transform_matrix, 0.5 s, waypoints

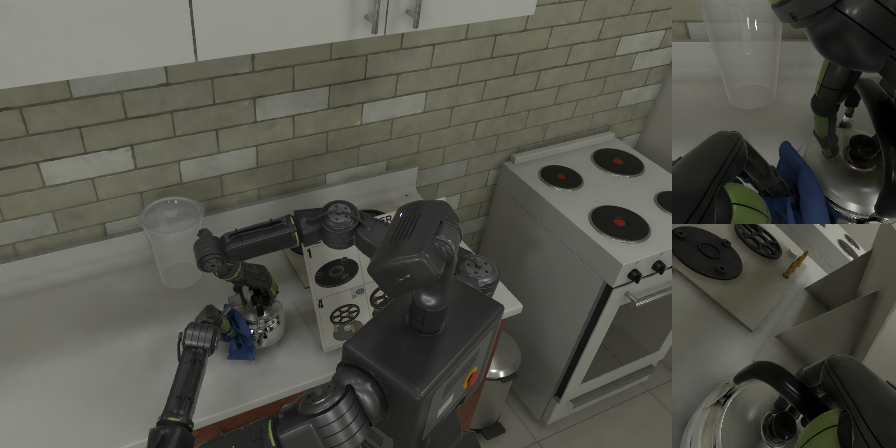R 493 -6 112, 1 2 -100, -36 -93 -2, 34, tips 15 23 124, 21 72 125, 4 72 125, -13 72 122, -28 74 110. L 490 70 70, -10 -59 -80, -98 17 0, 0, tips 4 -36 124, 21 -47 124, 3 -57 128, -13 -49 122, -28 -48 109. Base. Camera -307 676 1206, 49 -60 -63, -75 -66 5
right matrix: 0.935 -0.355 0.006 0.493 -0.355 -0.934 0.023 -0.006 -0.002 -0.024 -1.000 0.112; gripper: 0.034; thumb: 0.015 0.023 0.124; index: 0.021 0.072 0.125; middle: 0.004 0.072 0.125; ring: -0.013 0.072 0.122; little: -0.028 0.074 0.110
left matrix: -0.140 -0.985 -0.103 0.490 -0.790 0.173 -0.589 0.070 0.597 -0.001 -0.802 0.070; gripper: 0.000; thumb: 0.004 -0.036 0.124; index: 0.021 -0.047 0.124; middle: 0.003 -0.057 0.128; ring: -0.013 -0.049 0.122; little: -0.028 -0.048 0.109
base: 0.000 0.000 0.000

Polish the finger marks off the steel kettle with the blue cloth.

right matrix: 0.935 -0.354 0.014 0.494 -0.354 -0.934 0.052 -0.003 -0.005 -0.054 -0.999 0.098; gripper: 0.039; index: 0.021 0.071 0.125; middle: 0.003 0.082 0.130; little: -0.029 0.074 0.109
left matrix: 0.037 -0.999 0.017 0.466 -0.836 -0.040 -0.547 0.062 0.547 0.006 -0.837 0.066; thumb: 0.018 -0.071 0.110; index: 0.019 -0.032 0.117; middle: 0.005 -0.043 0.121; ring: -0.013 -0.047 0.121
